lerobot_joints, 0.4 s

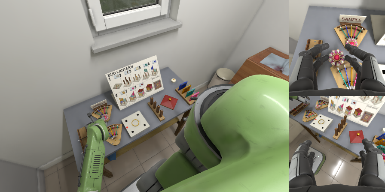R joints 88 -41 91 53 153 164 97, 254 -457 211, 63 35 -70, 48 -88 -1, 126, tips 18 -74 147, 18 74 147, -18 74 147, -18 -74 147. L joints -32 -21 46 72 136 74 -75, 545 5 82, 66 0 -75, -1 -100 0, 40, tips 18 28 147, 18 -28 147, -18 -30 147, -18 30 147. Torso joints 754. Base. Camera 93 -43 813, 51 -34 -79, -56 -83 0
{"right_j1.pos": 87.5, "right_j2.pos": -41.1, "right_j3.pos": 91.0, "right_j4.pos": 53.1, "right_j5.pos": 152.9, "right_j6.pos": 163.5, "right_j7.pos": 97.4, "right_grip.pos": 100, "right_thumb_x.pos": 18.4, "right_thumb_y.pos": -73.8, "right_thumb_z.pos": 146.7, "right_index_x.pos": 18.4, "right_index_y.pos": 73.6, "right_index_z.pos": 146.7, "right_middle_x.pos": -18.4, "right_middle_y.pos": 73.6, "right_middle_z.pos": 146.7, "right_ring_x.pos": -18.4, "right_ring_y.pos": -73.6, "right_ring_z.pos": 146.7, "left_j1.pos": -32.4, "left_j2.pos": -20.5, "left_j3.pos": 46.5, "left_j4.pos": 71.6, "left_j5.pos": 136.2, "left_j6.pos": 74.0, "left_j7.pos": -74.7, "left_grip.pos": 31, "left_thumb_x.pos": 18.4, "left_thumb_y.pos": 28.0, "left_thumb_z.pos": 146.8, "left_index_x.pos": 18.4, "left_index_y.pos": -27.7, "left_index_z.pos": 146.6, "left_middle_x.pos": -18.4, "left_middle_y.pos": -29.8, "left_middle_z.pos": 146.8, "left_ring_x.pos": -18.4, "left_ring_y.pos": 30.0, "left_ring_z.pos": 147.0, "t1.pos": 754.1, "forward.pos": 0.0, "left.pos": 0.0, "turn_left.pos": 0.0}

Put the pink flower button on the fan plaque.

{"right_j1.pos": 87.6, "right_j2.pos": -41.1, "right_j3.pos": 91.0, "right_j4.pos": 53.2, "right_j5.pos": 152.9, "right_j6.pos": 163.5, "right_j7.pos": 97.4, "right_grip.pos": 100, "right_thumb_x.pos": 18.4, "right_thumb_y.pos": -73.8, "right_thumb_z.pos": 146.7, "right_index_x.pos": 18.4, "right_index_y.pos": 73.6, "right_index_z.pos": 146.7, "right_middle_x.pos": -18.4, "right_middle_y.pos": 73.6, "right_middle_z.pos": 146.7, "right_ring_x.pos": -18.4, "right_ring_y.pos": -73.6, "right_ring_z.pos": 146.7, "left_j1.pos": -44.8, "left_j2.pos": -29.0, "left_j3.pos": 46.8, "left_j4.pos": 78.2, "left_j5.pos": 128.7, "left_j6.pos": 78.2, "left_j7.pos": -64.9, "left_grip.pos": 32, "left_thumb_x.pos": 18.4, "left_thumb_y.pos": 28.2, "left_thumb_z.pos": 146.8, "left_index_x.pos": 18.4, "left_index_y.pos": -27.5, "left_index_z.pos": 146.7, "left_middle_x.pos": -18.4, "left_middle_y.pos": -18.8, "left_middle_z.pos": 144.8, "left_ring_x.pos": -18.4, "left_ring_y.pos": 19.0, "left_ring_z.pos": 144.0, "t1.pos": 754.1, "forward.pos": 0.0, "left.pos": 0.0, "turn_left.pos": 0.0}
